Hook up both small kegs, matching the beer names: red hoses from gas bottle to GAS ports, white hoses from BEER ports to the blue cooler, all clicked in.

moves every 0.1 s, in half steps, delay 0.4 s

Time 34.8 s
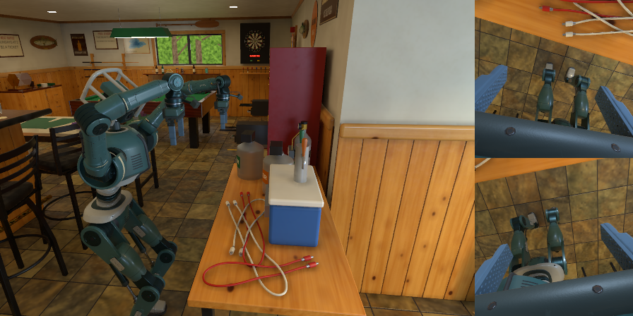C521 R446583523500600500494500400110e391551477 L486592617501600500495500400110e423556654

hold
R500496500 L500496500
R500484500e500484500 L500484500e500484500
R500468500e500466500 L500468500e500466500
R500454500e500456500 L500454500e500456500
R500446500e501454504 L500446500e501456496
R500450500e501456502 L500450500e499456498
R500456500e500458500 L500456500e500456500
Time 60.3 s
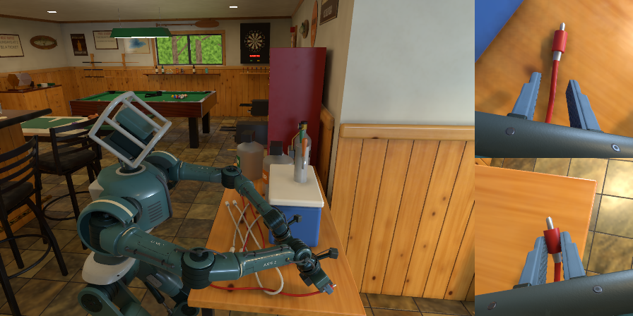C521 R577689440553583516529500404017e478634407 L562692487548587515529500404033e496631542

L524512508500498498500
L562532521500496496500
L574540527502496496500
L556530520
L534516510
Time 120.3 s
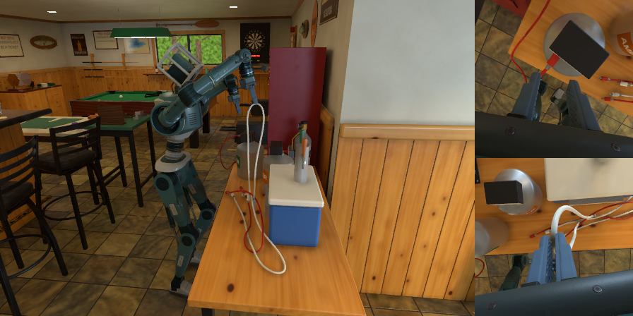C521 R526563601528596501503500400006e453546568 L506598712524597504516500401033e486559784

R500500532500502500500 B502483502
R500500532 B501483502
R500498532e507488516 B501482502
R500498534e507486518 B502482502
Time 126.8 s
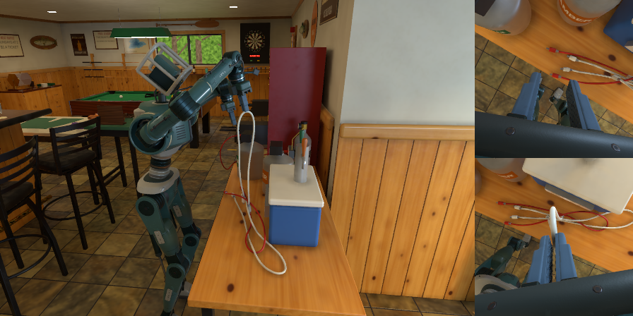C521 R512564562524596515552500415006e458547502 L498598647524597505521500402033e475559717

R483502450498480502500
R496502482498492500500
hold
hold
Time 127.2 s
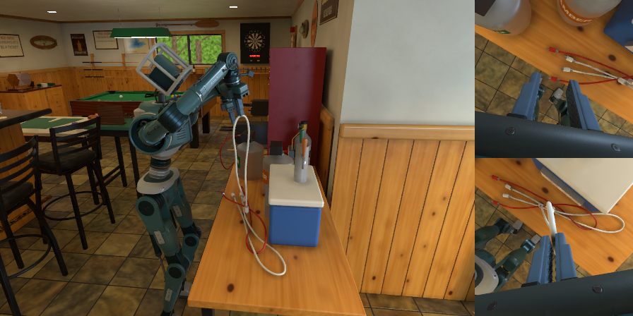C521 R507565546521596520569500428006e449554491 L498598647524597505521500402033e475559717

hold
hold
R500498502
hold
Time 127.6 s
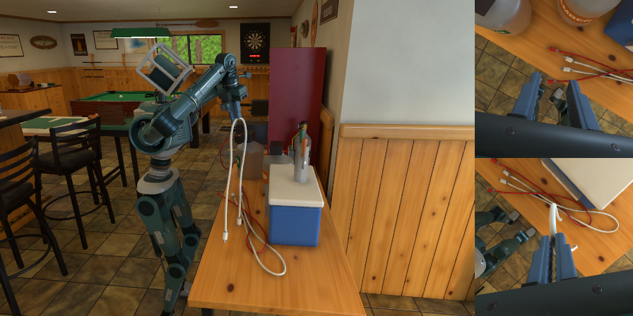C521 R504565537518596521577500437006e447556488 L498598647524597505521500402033e475559717

hold
hold
hold
hold
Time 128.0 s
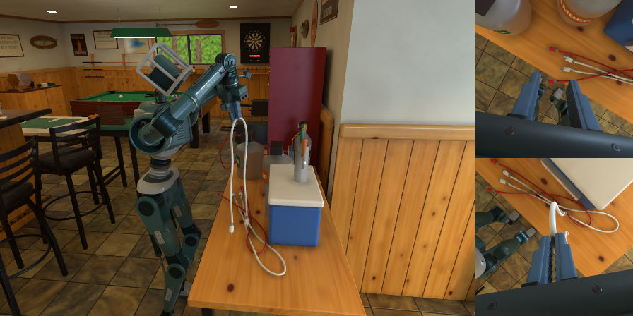C521 R504565537518596521577500436006e447556488 L498598647524597505521500402033e475559717

hold
hold
hold
hold
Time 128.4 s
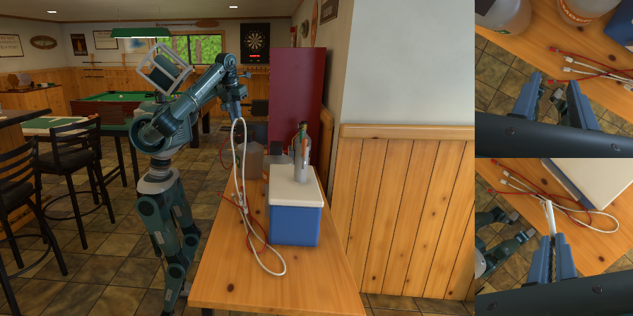C521 R504565537518596521577500436006e447556488 L498598647524597505521500402033e475559717

hold
hold
hold
hold
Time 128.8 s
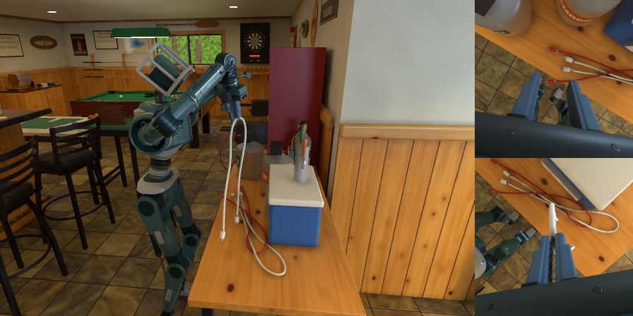C521 R504565537518596521577500436006e447556488 L498598647524597505521500402033e475559717

hold
hold
hold
hold
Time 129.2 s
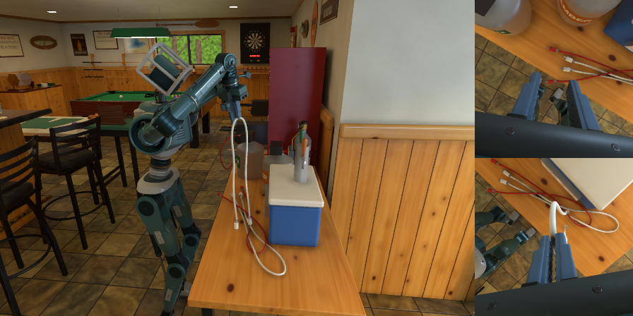C521 R504565537518596521577500436006e447556488 L498598647524597505521500402033e475559717

hold
hold
hold
hold
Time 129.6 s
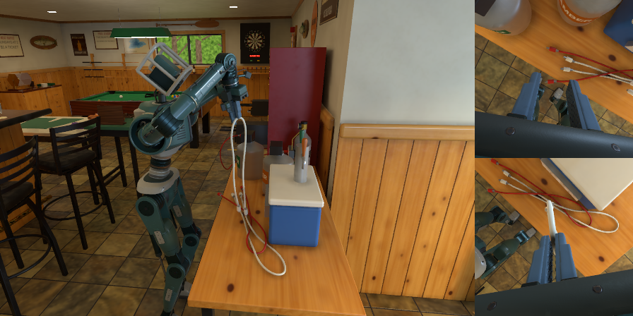C521 R504565537518596521577500436006e447556488 L498598647524597505521500402033e475559717

hold
hold
hold
hold
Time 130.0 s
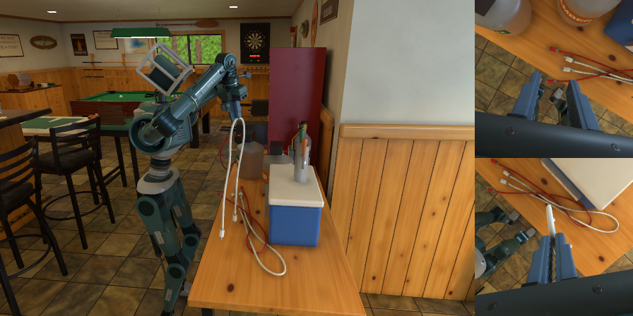C521 R504565537518596521577500436006e447556488 L498598647524597505521500402033e475559717

hold
hold
hold
hold
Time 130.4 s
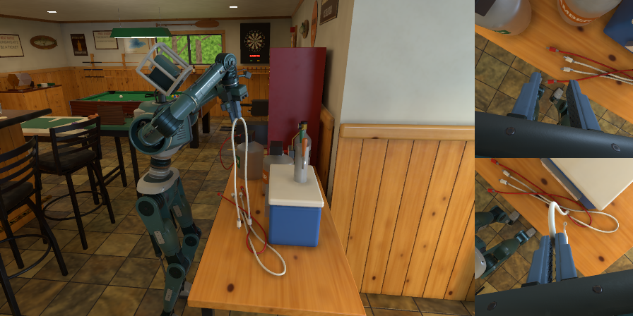C521 R504565537518596521577500436006e447556488 L498598647524597505521500402033e475559717

hold
hold
hold
hold
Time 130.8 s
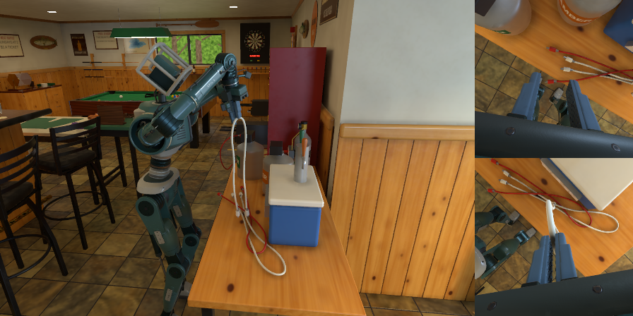C521 R504565537518596521577500436006e447556488 L498598647524597505521500402033e475559717

hold
hold
hold
hold
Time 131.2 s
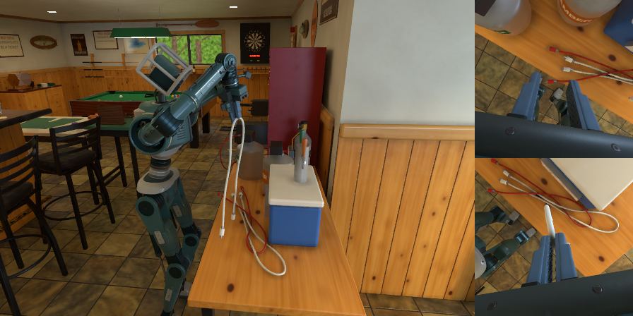C521 R504565537518596521577500436006e447556488 L498598647524597505521500402033e475559717

hold
hold
hold
hold
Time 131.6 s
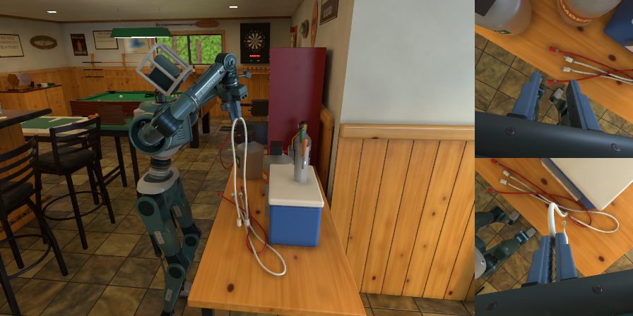C521 R504565537518596521577500436006e447556488 L498598647524597505521500402033e475559717

hold
hold
hold
hold
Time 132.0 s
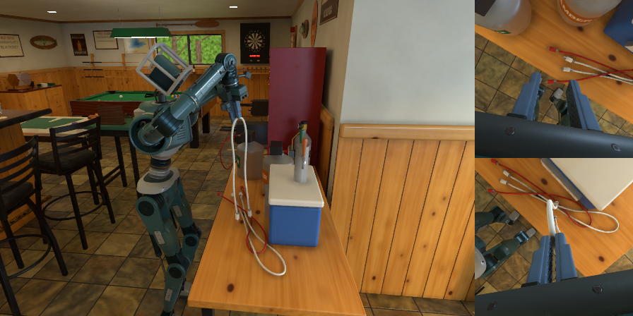C521 R504565537518596521577500436006e447556488 L498598647524597505521500402033e475559717

hold
hold
hold
hold
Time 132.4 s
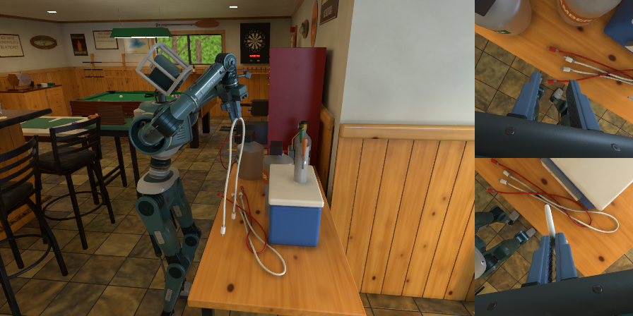C521 R504565537518596521577500436006e447556488 L498598647524597505521500402033e475559717

hold
hold
hold
hold
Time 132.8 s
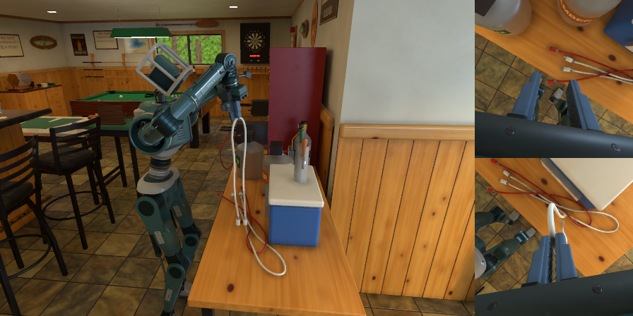C521 R504565537518596521577500436006e447556488 L498598647524597505521500402033e475559717

hold
hold
hold
hold
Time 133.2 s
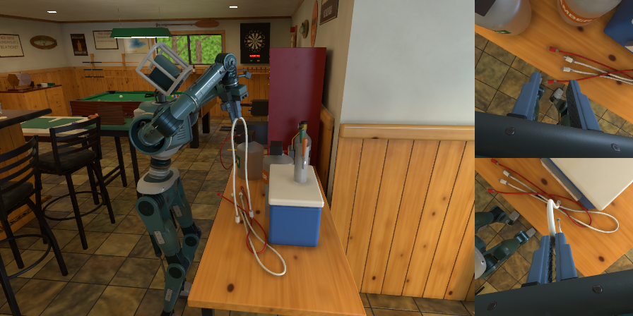C521 R504565537518596521577500436006e447556488 L498598647524597505521500402033e475559717

hold
hold
hold
hold
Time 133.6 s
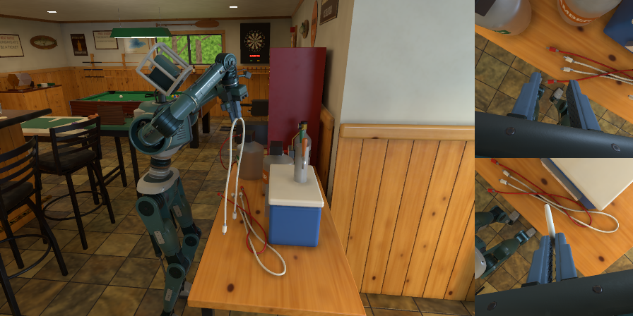C521 R504565537518596521577500436006e447556488 L498598647524597505521500402033e475559717

hold
hold
hold
hold
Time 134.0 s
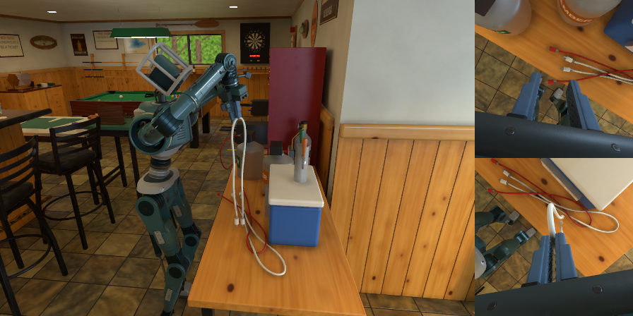C521 R504565537518596521577500436006e447556488 L498598647524597505521500402033e475559717

hold
hold
hold
hold
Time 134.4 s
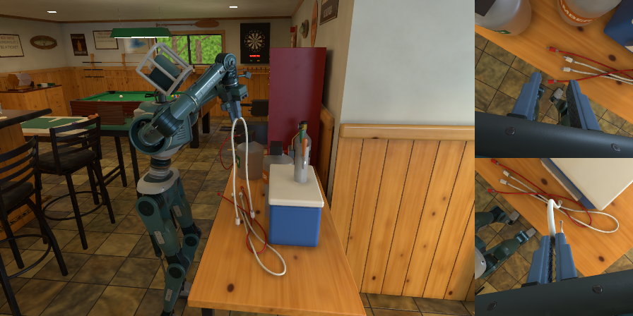C521 R504565537518596521577500436006e447556488 L498598647524597505521500402033e475559717

hold
hold
hold
hold
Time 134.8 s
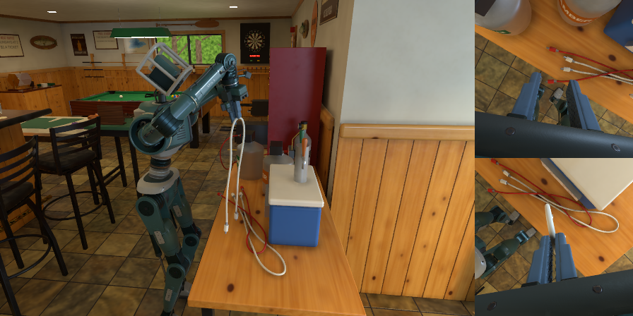C521 R504565537518596521577500436006e447556488 L498598647524597505521500402033e475559717

hold
hold
hold
hold
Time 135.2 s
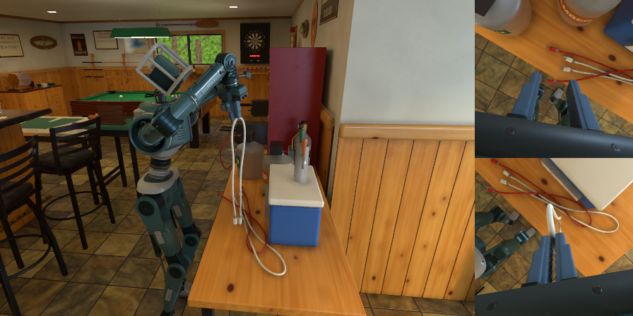C521 R504565537518596521577500436006e447556488 L498598647524597505521500402033e475559717

hold
hold
hold
hold
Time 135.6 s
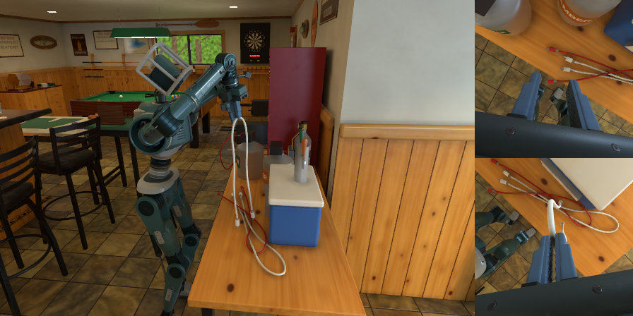C521 R504565537518596521577500436006e447556488 L498598647524597505521500402033e475559717

hold
hold
hold
hold
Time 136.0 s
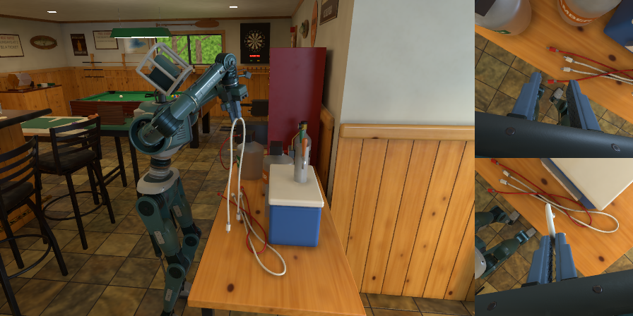C521 R504565537518596521577500436006e447556488 L498598647524597505521500402033e475559717

hold
hold
hold
hold
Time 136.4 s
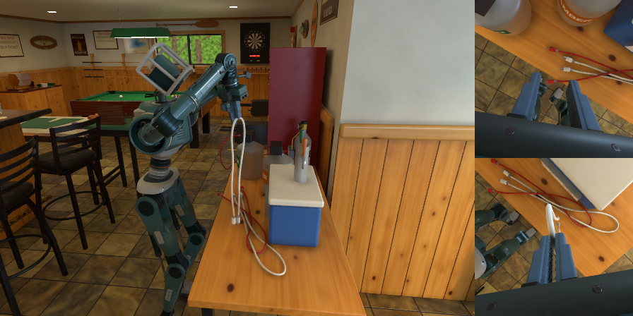C521 R504565537518596521577500436006e447556488 L498598647524597505521500402033e475559717

B500498500
B500494500
B500489500
B500484500
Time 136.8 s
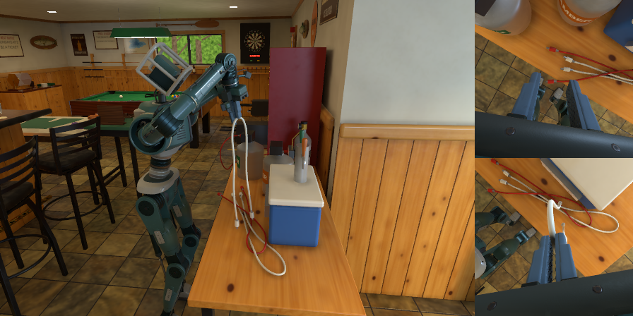C521 R504565537518596521577500436006e447556488 L498598647524597505521500402033e475559717

B500479500
B500475500
B500471499
B499468499
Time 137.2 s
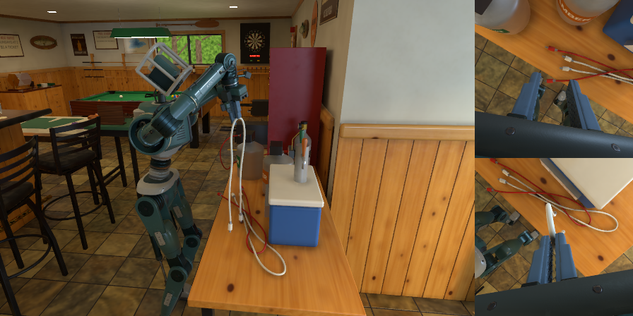C521 R504565535518596521577500436006e446556486 L498598645524597505521500402033e475559715

B499466500
B500464500
B500463500
B500462499
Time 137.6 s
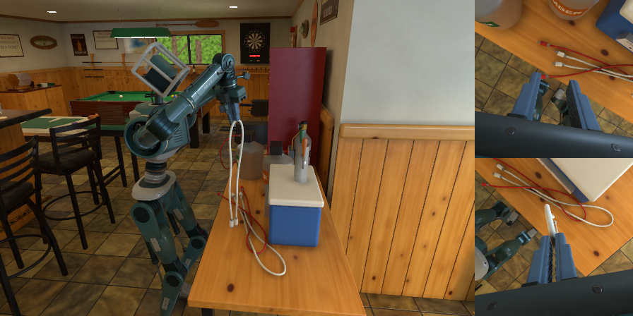C521 R503565527518596521577500436006e445556476 L497598637524597505521500402033e474559705

B500462499
B500463500
B499465500
B499467500
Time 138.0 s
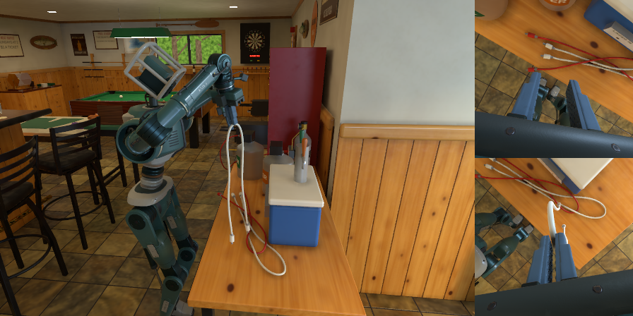C521 R500565510518596521577500436006e443556461 L495598620524597505521500402033e472559690

B500470500
B500474500
B500478499
B500482499
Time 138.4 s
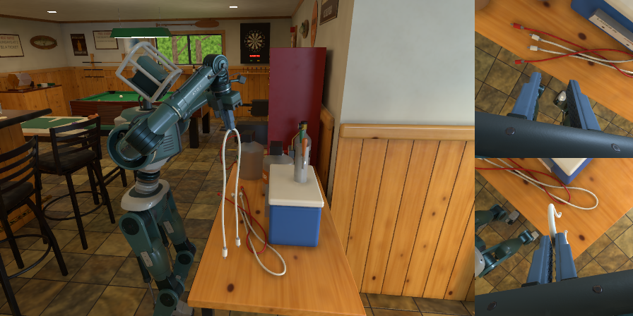C521 R498565494518596521577500436006e440556445 L492598604524597505521500402033e469559674

B500486500
B500491500
hold
hold
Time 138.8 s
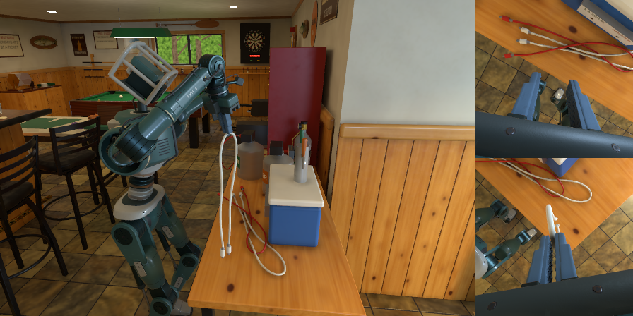C521 R496565482518596521577500436006e438556434 L491598592524597505521500402033e468559663

hold
hold
hold
hold
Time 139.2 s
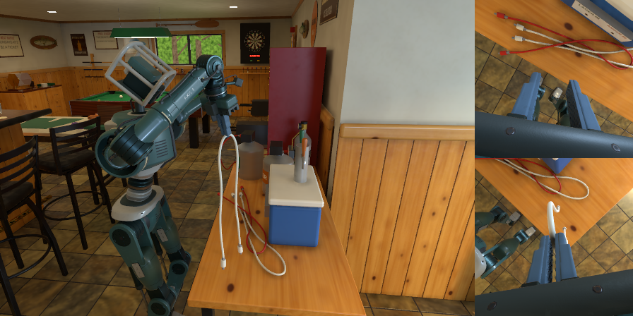C521 R496565478518596521577500436006e438556430 L490598588524597505521500402033e467559659

hold
hold
hold
hold
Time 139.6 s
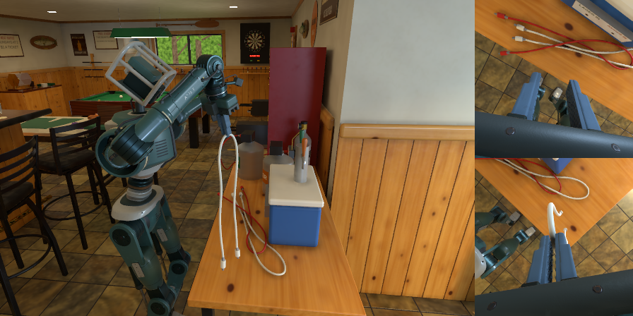C521 R496565478518596521577500436006e438556430 L490598589524597505521500402033e467559659

hold
hold
hold
hold
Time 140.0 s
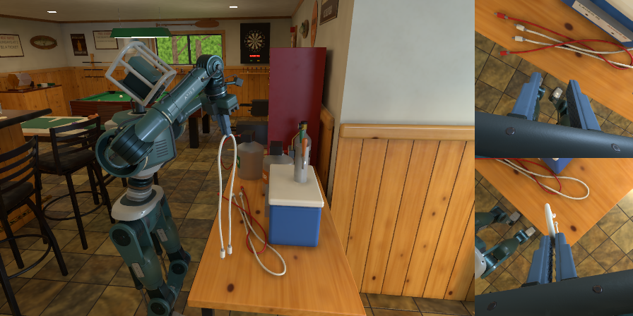C521 R496565479518596521577500436006e438556430 L490598589524597505521500402033e467559659

hold
hold
hold
hold
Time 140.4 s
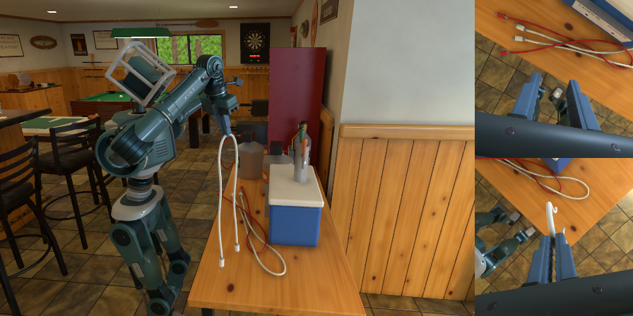C521 R496565479518596521577500436006e438556430 L490598589524597505521500402033e467559659

hold
hold
hold
hold
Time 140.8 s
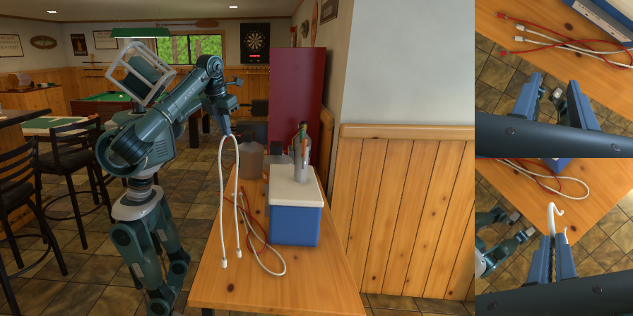C521 R496565478518596521577500436006e438556430 L490598589524597505521500402033e467559659

hold
hold
hold
hold
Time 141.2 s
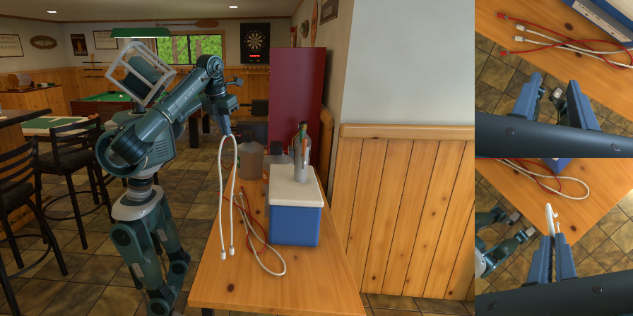C521 R496565479518596521577500436006e438556430 L490598589524597505521500402033e467559659

hold
hold
R538500495496492494500
R576502491492486490500
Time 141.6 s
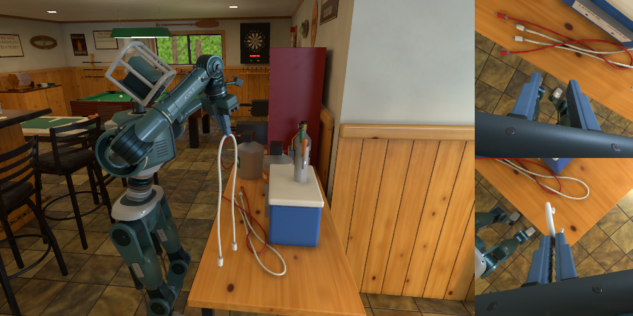C521 R496565479518596521577500436006e438556430 L490598589524597505521500402033e467559659

R596504489490482488500
R596504489492482486500
R592502489492482484500e539490535
R592502489492482484500e537490537
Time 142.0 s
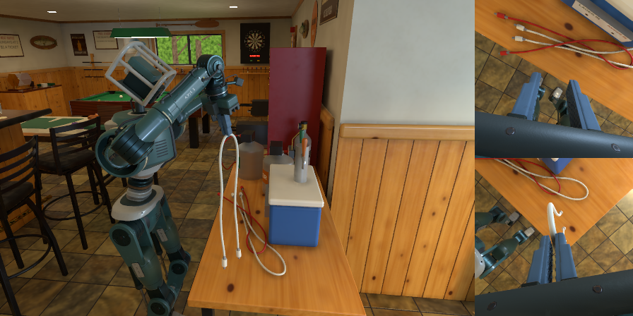C521 R498565478519596521578498438006e439556431 L490598588524597505521500402033e467559659

R594500489492482484500e537494541
R596502489492482484500e541496547
R596502489492484482500e541494551
R594502489492484482500
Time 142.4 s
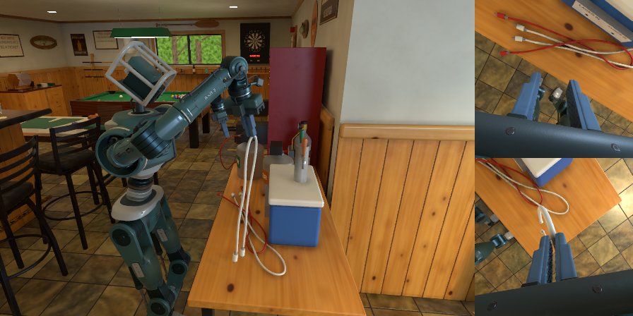C521 R518566476524595518585488449006e449555438 L490598589524597505521500402033e467559659

R588508491494482484500
R576516493496484484500
R542528495496490488500
R504536498
